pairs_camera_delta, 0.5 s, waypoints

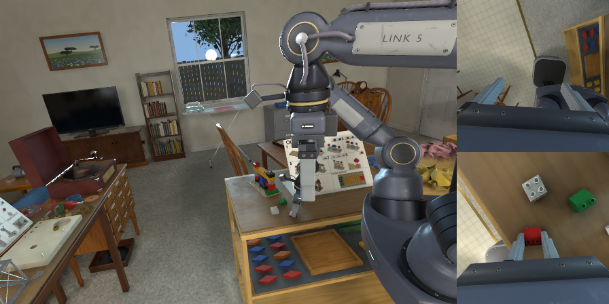R 290 263 1078, -14 90 41, 33 -34 88, 30. L 140 44 435, 11 94 33, 27 -35 90, 110. Base. Camera 661, -11 -94 -33

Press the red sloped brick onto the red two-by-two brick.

R: position x=+2 y=-14 z=-5 grip=-30 | L: position x=+0 y=+0 z=+0
